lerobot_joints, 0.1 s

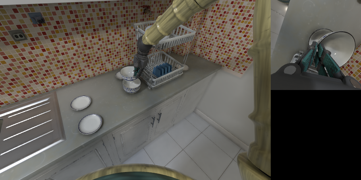R joints 140 5 23 98 -19 -37 72, 793 -28 1050, 14 16 -98, 67 71 21, 7. Torso joints 640. Base. Camera 134 -1 1495, 74 -1 -67, -2 -100 0
{"j1.pos": 140.5, "j2.pos": 5.2, "j3.pos": 23.2, "j4.pos": 97.8, "j5.pos": -19.3, "j6.pos": -37.4, "j7.pos": 71.6, "grip.pos": 6, "t1.pos": 639.6, "forward.pos": 0.0, "left.pos": 0.0, "turn_left.pos": 0.0}

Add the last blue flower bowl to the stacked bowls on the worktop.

{"j1.pos": 139.2, "j2.pos": 6.8, "j3.pos": 23.2, "j4.pos": 99.8, "j5.pos": -20.5, "j6.pos": -33.1, "j7.pos": 71.7, "grip.pos": 0, "t1.pos": 639.7, "forward.pos": 0.1, "left.pos": 0.0, "turn_left.pos": 0.0}
